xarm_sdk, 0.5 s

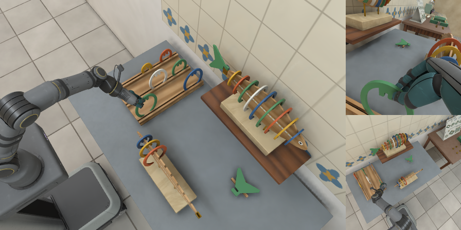R 597 -31 191, 55 0 -84, 0 -100 0, 3, tips 12 31 104, 17 46 105, 3 47 105. Base. Camera 396 -542 1145, 25 35 -90, 80 -59 -1
arm.set_servo_cartesian([597.2, -31.2, 191.3, -179.9, -33.1, -0.1])
arm.set_gripper_position(27)
arm.move_thumb(12.3, 31.1, 104.0)
arm.move_index(17.1, 45.6, 105.2)
arm.move_middle(3.2, 46.8, 104.7)
base.move(0.0, 0.0, 0.0)

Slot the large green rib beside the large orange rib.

arm.set_servo_cartesian([589.6, -49.1, 316.9, -180.0, -33.0, 0.0])
arm.set_gripper_position(0)
arm.move_thumb(12.9, 37.5, 102.2)
arm.move_index(16.9, 41.2, 103.6)
arm.move_middle(3.3, 46.3, 104.6)
